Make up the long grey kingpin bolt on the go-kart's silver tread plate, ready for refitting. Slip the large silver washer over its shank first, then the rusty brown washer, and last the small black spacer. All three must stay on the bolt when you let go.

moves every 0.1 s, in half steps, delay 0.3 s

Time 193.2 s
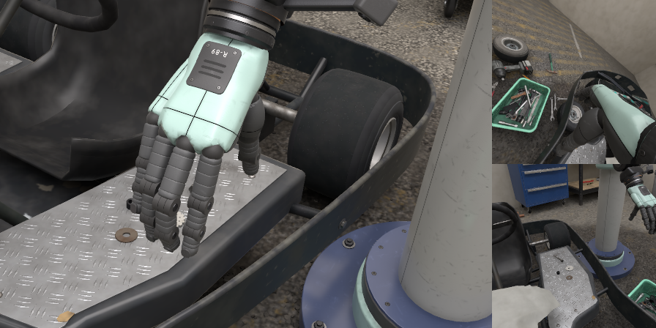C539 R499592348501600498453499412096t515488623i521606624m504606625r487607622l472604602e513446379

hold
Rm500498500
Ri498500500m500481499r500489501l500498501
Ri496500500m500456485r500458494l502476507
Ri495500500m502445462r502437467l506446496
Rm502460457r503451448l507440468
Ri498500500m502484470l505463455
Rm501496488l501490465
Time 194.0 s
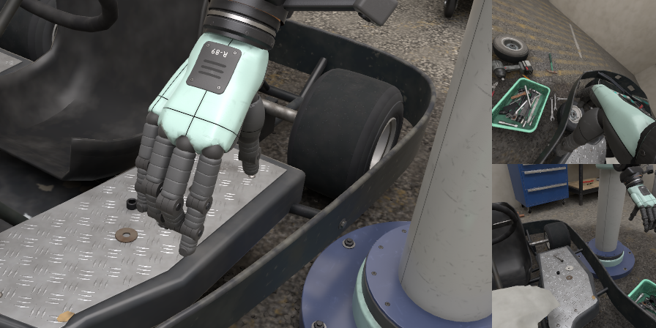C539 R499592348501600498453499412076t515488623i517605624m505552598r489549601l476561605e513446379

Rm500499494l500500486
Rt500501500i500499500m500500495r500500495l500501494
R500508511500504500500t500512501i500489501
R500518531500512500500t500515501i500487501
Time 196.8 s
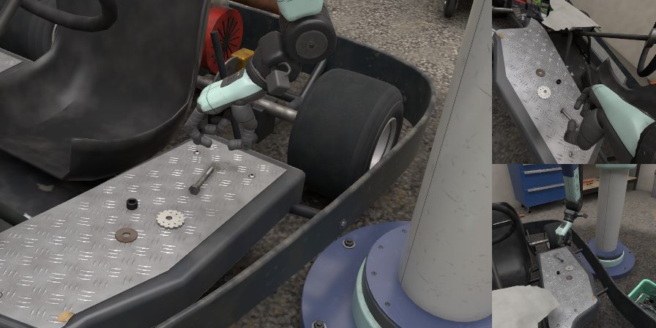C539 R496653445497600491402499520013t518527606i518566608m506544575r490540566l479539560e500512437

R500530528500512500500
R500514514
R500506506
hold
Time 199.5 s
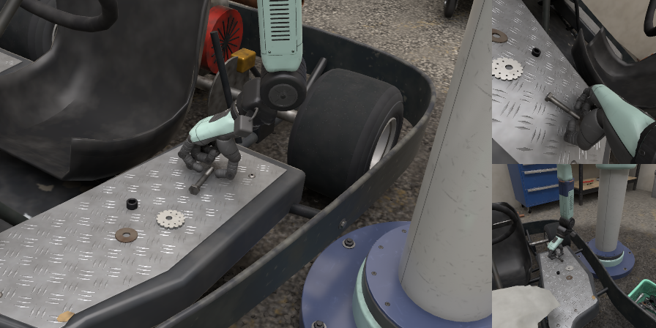C539 R491677457497600491406501534012t518528606i518565607m506544575r490540566l479539560e510532443

Rt500502500i501496500
Rt500502500i501496500
Rt500498500i501496500
Rt500496500i500496501
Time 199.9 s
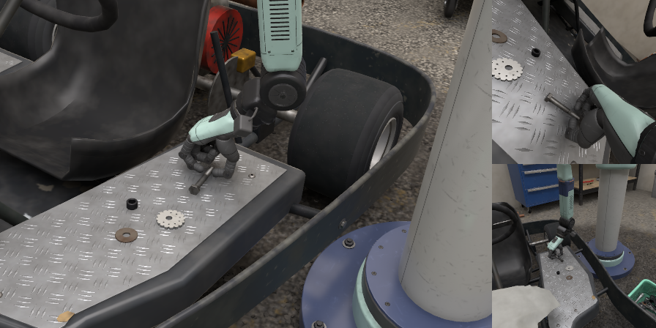C539 R491677457497600491406500534005t518532606i518562607m506543574r490540566l479539560e510532443

Ri500496501
Ri500496501
Ri500496500
Ri500496500
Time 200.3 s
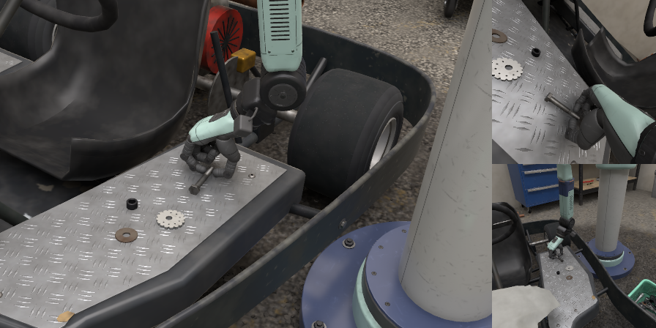C539 R491677457497600491406500534005t518530606i519557607m506544574r490540566l479539560e510532443

Rt500501500i500499500l500500499
Rt500505499i500498499m500500498r500500498l500500498
Rt501508498i501496498m500500497r500500497l501500497
Rt501508497i501494497m500500497r500500497
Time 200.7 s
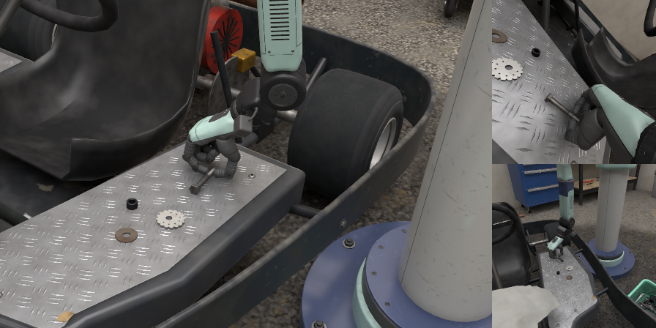C539 R491677457497600491406501534004t518529606i519553607m506543574r490540566l478539560e510532443

Ri501493497m500500497r500500497l501501497
Rt500506498m500500497r500500497
Rm500500497r500500497l500500498
Rt500505497m500500497r500500497l500500498
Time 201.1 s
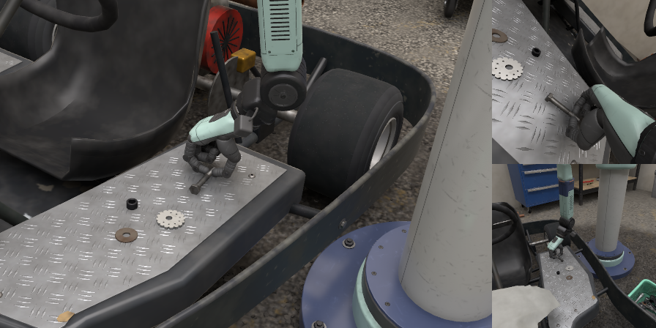C539 R491677457497600491406501534000t518534606i519553607m506544571r490540563l479539557e510532443

hold
Rm500500497r500501497l500501498
hold
Rt500504498m500500497l500501498
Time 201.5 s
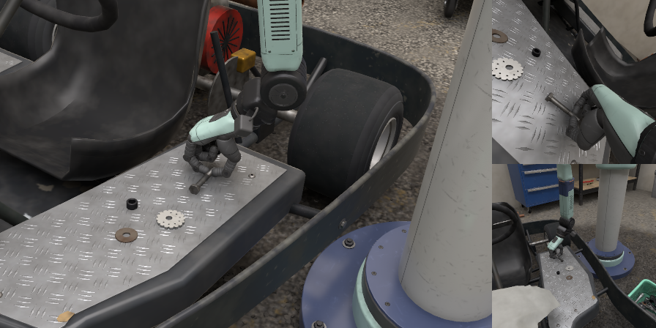C539 R491677457497600491406501534000t518535606i519553607m506544567r491540559l479540554e510532443

R500496500t500503499i501494497m500501498r499501499
R501488501t500502499i501495497m500501498l500501499
R500480503t500501499i501495497r499501499
R500472503503500500500i501495497r500502499
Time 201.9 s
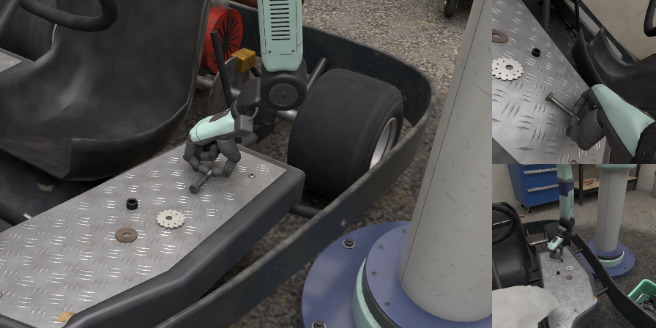C539 R491677457497600491406501534000t518535606i519553608m507544564r490541557l478541552e510532443

R497458500506500500500m500500501r500501500
R500442497510500499500t500500499r500500501l501499501
R497430494513500499500i501496498m500500502e461436463
R499424493514500497500r500500502l500499502e461432455
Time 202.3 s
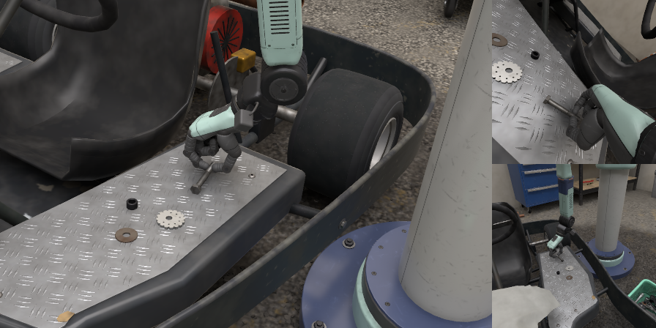C539 R491673457498600492406500534000t518534606i519553608m507545563r490543556l478542551e508528443

R499426490517498497500m500500502
R499434487518496499500r500500501l500500501
R497454483523492500500
R496476479527490502500
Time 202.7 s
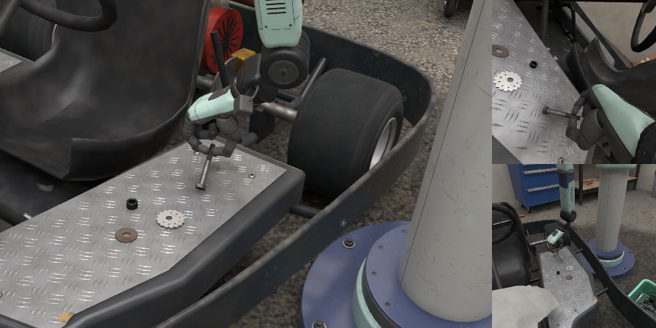C539 R491660457499600501406498534000t518533606i519553608m507545565r490542559l478541553e502518437

R496494476530486502500m500499501r500500501
R496502473530486502500t500501500
R494504475530486502500
R494504475528486503500
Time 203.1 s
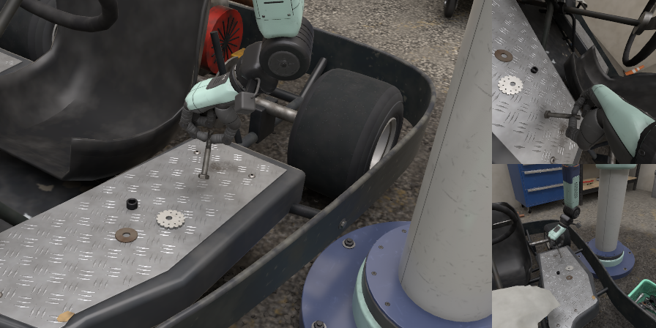C539 R491656454498599513405494529000t518533606i519553608m507544566r490542559l478541553e499515426

R496502479524488502500
R497502483518492501500
hold
hold
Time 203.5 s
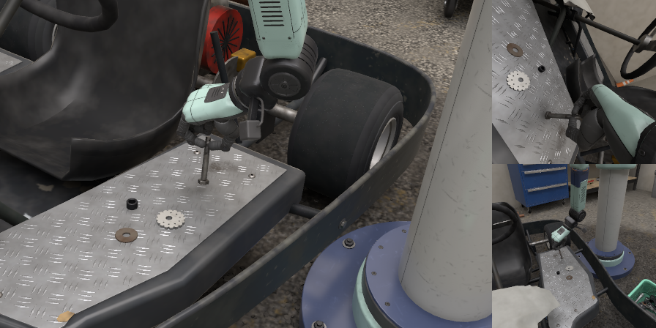C539 R490656451495596527403489520000t518533607i519553608m507544567r490542560l478541553e499519414

hold
hold
R499500499506500500500
R499502496514500500500
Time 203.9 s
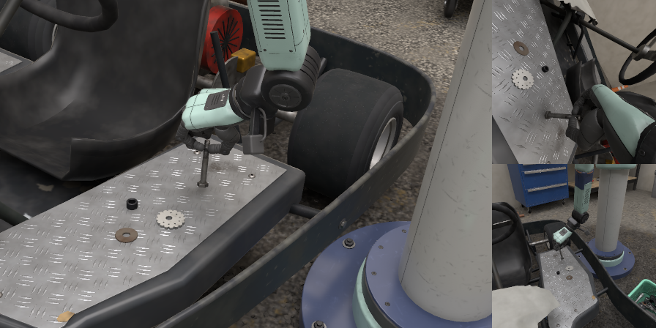C539 R490657450495595532402488518000t518533607i519553608m507544567r490542560l478541553e500520410

R499502496521500499500
R500502494527502499500
R500502494528502497500
R501504493528502497500
R500504494524502499500
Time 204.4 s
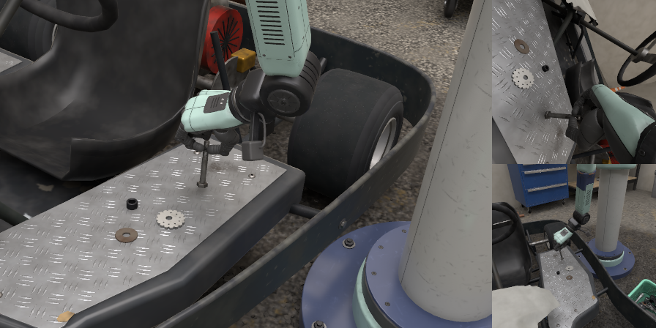C539 R489657450495592539402487517000t518533607i519553608m507544567r490542560l478541553e501521405

R499502496518500499500
R500502497511500500500
hold
R500500500
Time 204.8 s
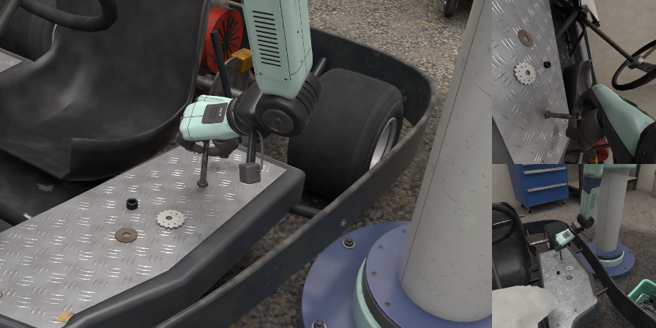C539 R489657449496586551402486517000t518533607i519553608m507544567r490542560l478541553e503524399

hold
hold
R499500501497500497500
R497500503496500496500
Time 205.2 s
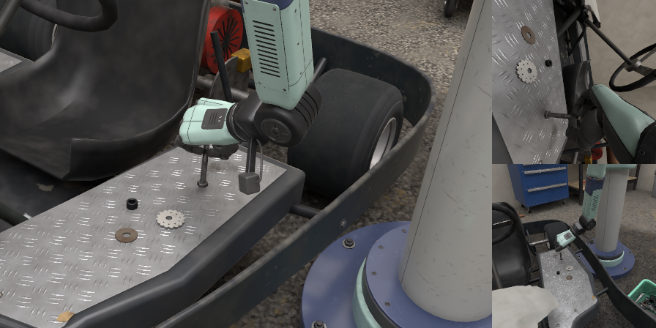C539 R489657449496584554402485516000t518533607i519553608m507544567r490542560l478541553e504525398

R496502504494500494500
R497504503
R499508501
R499508499
hold
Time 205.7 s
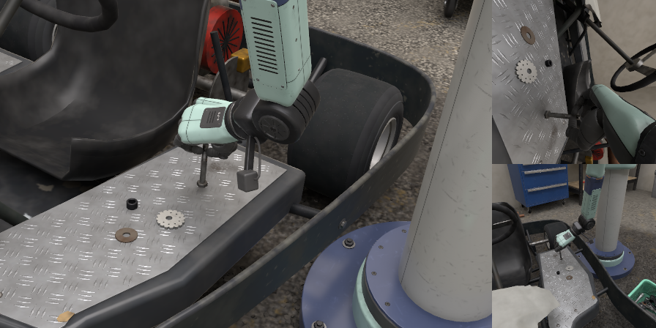C539 R489657450498585553402487516000t518533607i519553608m507544567r490542560l478541553e503524399

R500504500
hold
hold
hold
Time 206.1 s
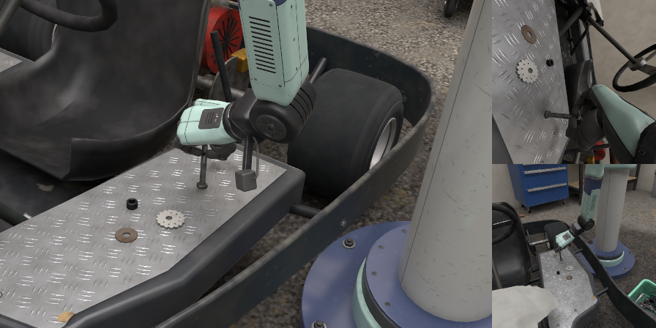C539 R489658450498585552402488516000t518533607i519553608m507544567r490542560l478541553e503525399

Ri500497498
Rt500500499i500499500
Rt500499500i500501500
Rt500496500i500503500
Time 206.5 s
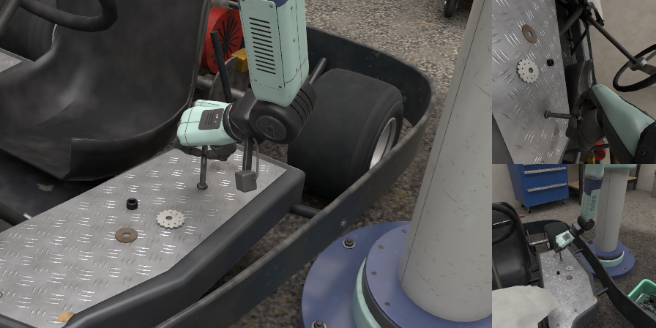C539 R489659450498585552402488516000t518533607i519553608m507544567r490542560l478541553e503525400

Rt500494502i500506500
Rt499486501i498519500m500500503r500499503l500500502
Rt496482505i497524501m500500505r500498503
Rt498488501m500500506r500498503
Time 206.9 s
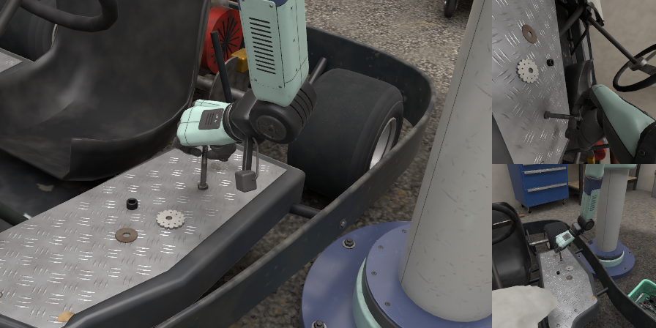C539 R489659450498585552402488516005t518529607i519556608m507544567r490542560l478541553e503525400

Ri498509501r500499503l500500502
hold
Rt500500499m500500501r500500502
Rl500500501
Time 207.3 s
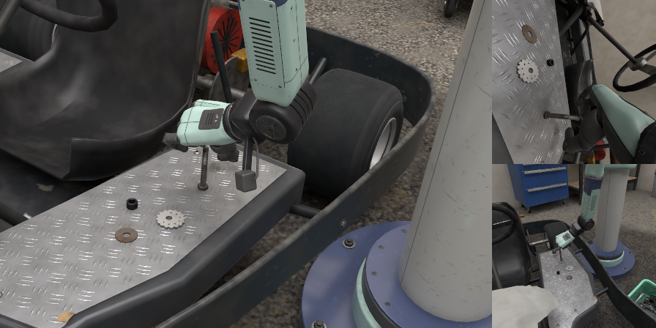C539 R489659450498585552402488516033t516514610i516579609m507543573r490540563l478541556e503525400

Rr500500501l500500501
R500498500l501498503
R500494500
R501476501
R503456503497500500500
R501440499490506504500
R499436493482512507500
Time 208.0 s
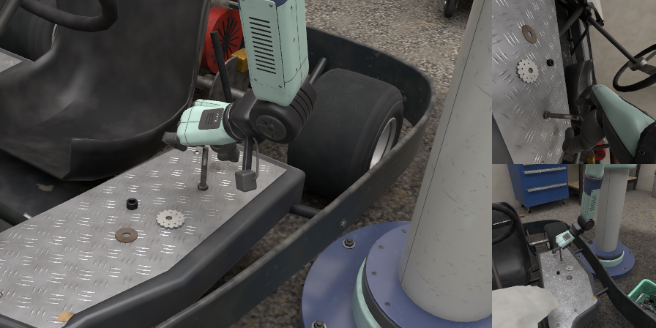C539 R489658450498585552402488516033t516514609i515580610m507543574r490540566l479539560e503524399

R494450483470520510500
R490468476465524513500
R489484472460528514500
R489492469459528513500
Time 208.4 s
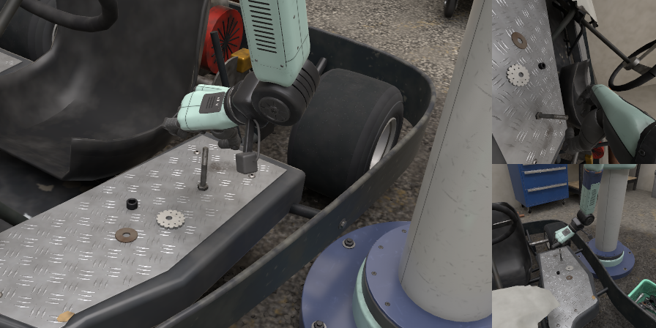C539 R489649449498589545403487522033t516514609i515580610m507543574r490540566l479539560e499514401

R487494470458528514500
R489496469458528514500
R487502465458528514500
R487514459458528514500
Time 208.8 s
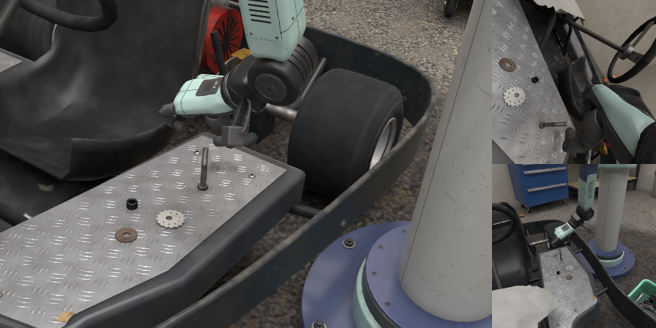C539 R487647444497596528408486537033t516514609i515580610m507543574r490540566l479539560e497508410

R482532450458530514500
R480550443458530514500
R479564439459528515500
R478570438459528515500e524570550
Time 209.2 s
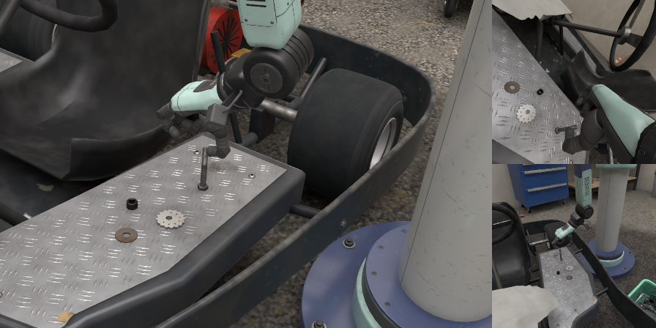C539 R485648437492599507416490553033t516514609i515580610m507543574r490540566l479539560e496507420

R480566441463524514500e527570544
R483556449467522513500
R487542462475516508500
R490530473483512506500
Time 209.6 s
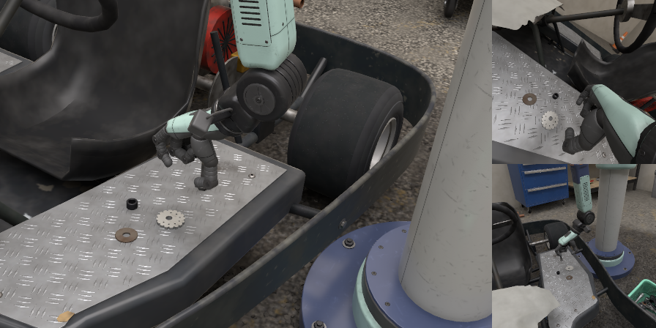C539 R481657427483598486426497567033t516514609i515580610m507543574r490540566l479539560e499516427

R494518486
hold
hold
R500500500499500501500
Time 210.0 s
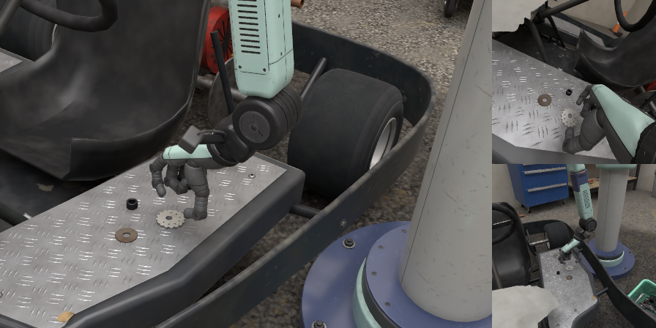C539 R479664421477594475433503574033t516514609i515580610m507543574r490540566l479539560e502523430

R500500500
hold
hold
hold
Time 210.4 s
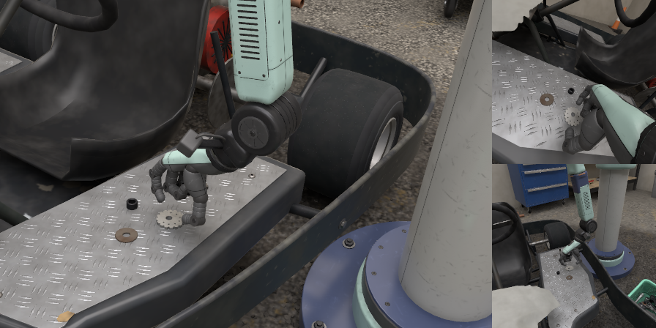C539 R479665420476594474433504574033t516514609i515580610m507543574r490540566l479539560e502523430

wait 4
R493514504
R487526510
R486536511
R490536507
R493532501500498500500
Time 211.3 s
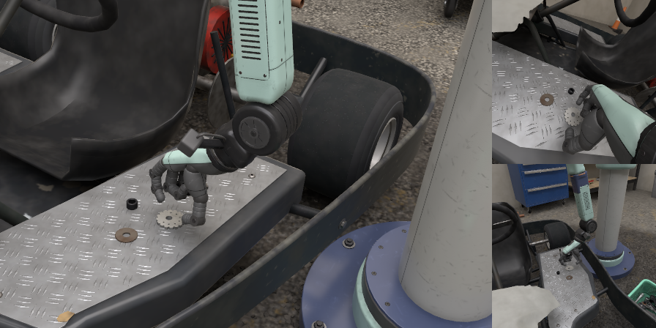C539 R478666420476594474433504574033t516514609i515580610m507543574r490540566l479539560e503525430

R496528499
hold
R499512499
Rt499500501
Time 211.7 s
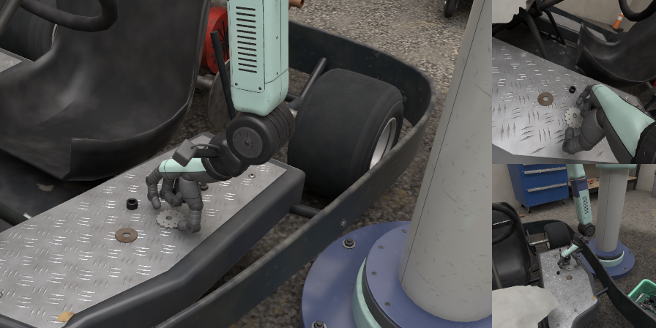C539 R477671421476594474433504574033t516514609i515580610m507543574r490540566l479539560e505530430

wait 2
Rt500506499i501496499
hold
Ri501496499
Rt500506500i500495500
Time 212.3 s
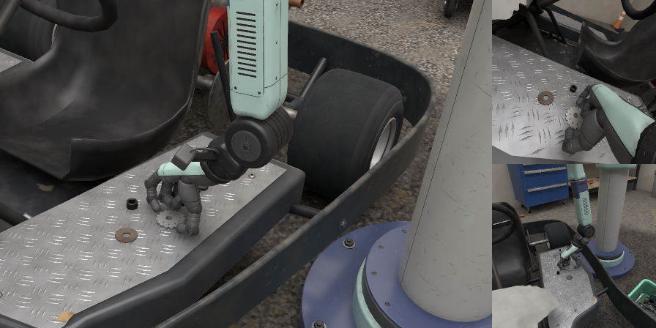C539 R476672421477594474433504574031t516515607i516578608m507543574r490540566l479539560e505530430

Ri500495500
hold
R501506499t499500500i500499500
Rt499503499i500497499m500500498r500501498l500501498
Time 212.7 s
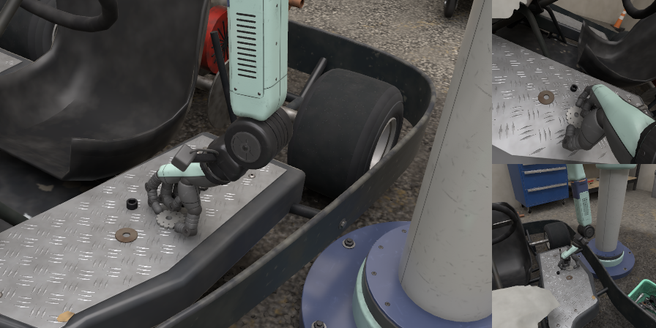C539 R476672421477594474432504574024t517519606i517573607m507543574r490540566l479539560e505530430

Rm500500497r500500497l501500497
Rm500500497r500500497l501500497
Rt499504500i500496500m500500497r500500497l501500497
hold
Ri501495499m500500497r500500497l500500498
Rm500500497l500500498
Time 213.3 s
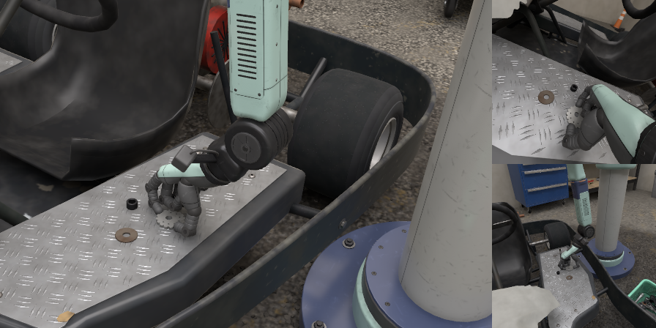C539 R476672421477594474432504574023t517520606i517573607m507543571r490540563l479539557e505530430

R500504500m500500497r500500497l500500498
R500498500
R501490501m500500497r500501498l500501498
R501484501
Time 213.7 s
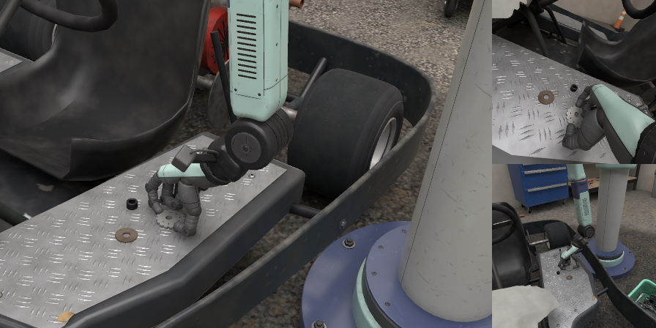C539 R476672421477594474433504574023t518520606i517572607m507544567r490540559l479539554e505530430

R500476503i500496499m500501498
R501472504t500502499i500498500m500501500r499502500l500501500
R501464507500502500500t500501499m500500502r499502501l500500501
R506444514m500500503r500501502l500500502
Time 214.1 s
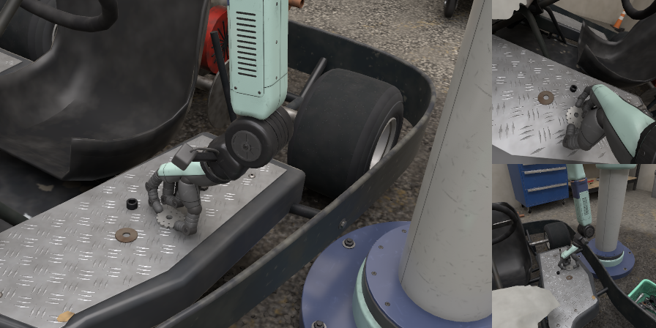C539 R477671421477594474432504574023t517520607i517572607m507544564r490540557l479540552e505528430

R508422520499504499500t500501499i500497499
R514404534500506500500t500502500
R521400547499508499500t500502499i501496498r500500499l501500500
R532422567499514499500t500503499m500500499l500500499
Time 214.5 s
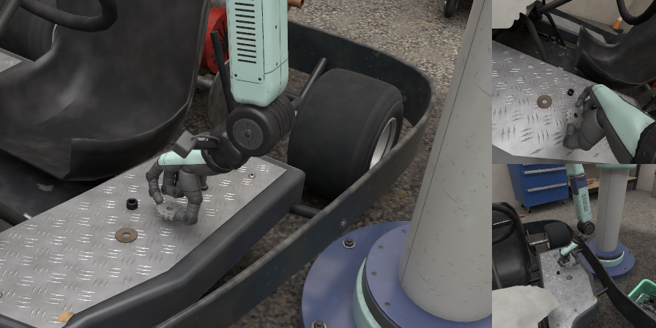C539 R477664423476594474433504574023t517520607i517572608m507544566r490542559l478541553e502521432

R541452586499518499500i501495499m500500498r499501498l500501498
R548484599500522497500m500500497
R548504605500524497500r500501498
R545512599500524497500m500501498l500500499
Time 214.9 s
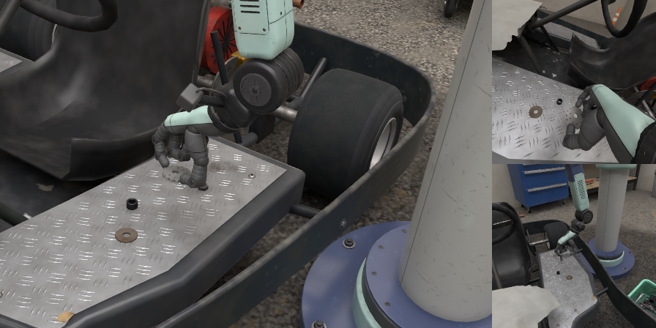C539 R480650430476594475437505578023t517520607i517572607m507544566r490542558l478541553e500508440

R541514589497522497500i500496498e527510564
R532510569499516499500t500501499i500498499m500500501r500500501l501500500e522508551
R522508551499512499500m500499503r500499502l501499502
R514504528m500499504r500499503
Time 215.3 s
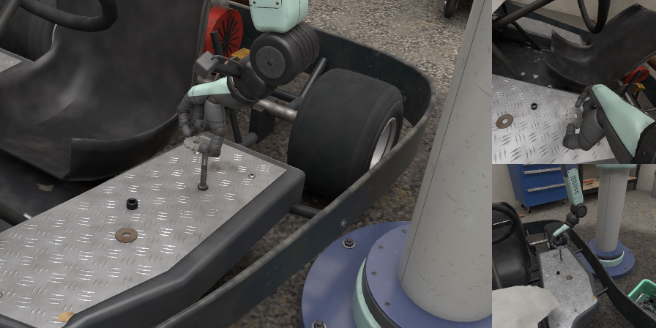C539 R489650448474594478449506586023t517520607i517572608m507545563r490543556l478541551e503509449

Rl500499502
hold
R501500501
hold
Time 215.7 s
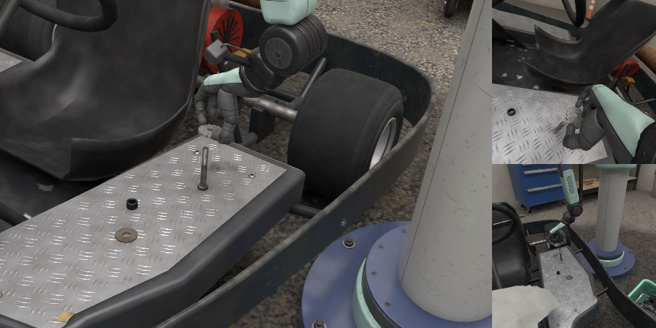C539 R491651454473594478453507588023t517520606i517572608m507544566r490542559l479541553e505510454

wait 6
R494500483506500494500
R489500466509500489500
R486502455511498486500
R486504458510498487500
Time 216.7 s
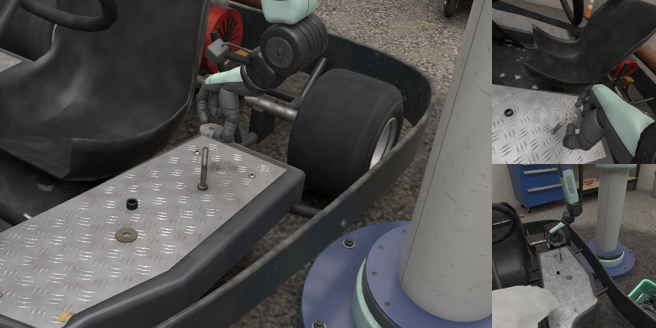C539 R492651455473594479453507588023t517520606i517572608m507544567r490542559l478540554e505509454

R490508470
R494512483504500496500
R499512493
hold
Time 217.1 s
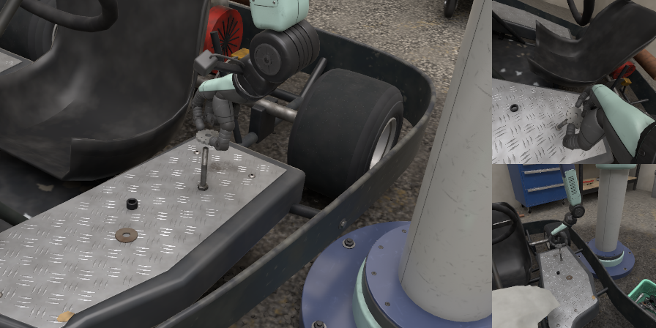C539 R490652449480596483453505588023t517520606i517572608m507544567r490542559l478540554e501509444

hold
hold
hold
R501502499
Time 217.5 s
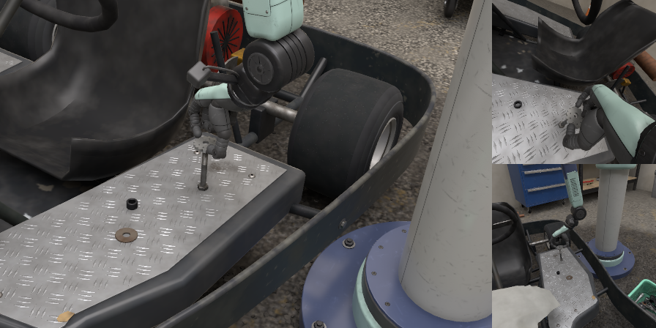C539 R490654447481597485453504588023t517520606i517572608m507544567r490542559l478540554e501510443

R501504499
R501508499
R499508499
R499510499
R499510499
hold
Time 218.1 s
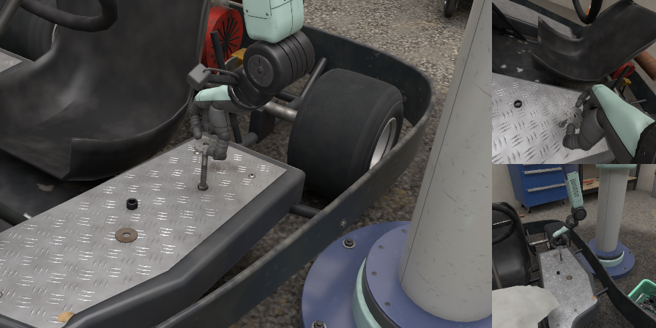C539 R490654447481597485453504588023t517520606i517572608m507544567r490542559l478540554e501511443

hold
R500502500
hold
hold
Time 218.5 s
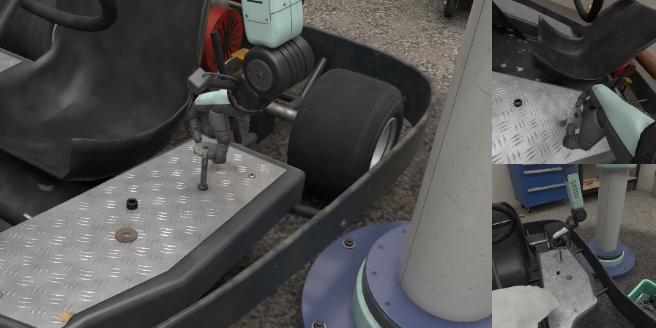C539 R489656447481597485453504588023t517520606i517572608m507544567r490542559l478540554e501512442

R500504500497500503500
R501508499496500507500
R501512499494500508500
R501512499494502511500
R500512500494500511500
